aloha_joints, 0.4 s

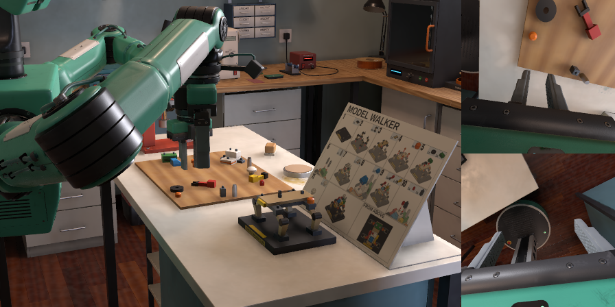R joints 133 65 -101 125 -59 103 -110, 397 -298 1111, 0 0 -100, -14 -99 0, 110. L joints 116 59 -118 126 98 -78 -12, 461 265 911, 0 -1 -100, 96 26 0, 26. Torso joints 546. Base. Camera 215 -1369 1425, 20 94 -28, 98 -21 -1
[2.016, 1.022, -2.051, 2.194, 1.704, -1.353, -0.201, 0.23, 2.314, 1.143, -1.755, 2.184, -1.032, 1.791, -1.925, 1.00, 0.546, 0.000, 0.000, 0.000]

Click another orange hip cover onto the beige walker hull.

[1.953, 1.159, -2.109, 2.268, 1.570, -1.323, -0.225, 0.23, 2.313, 1.142, -1.756, 2.183, -1.034, 1.791, -1.926, 1.00, 0.546, 0.000, 0.000, 0.000]
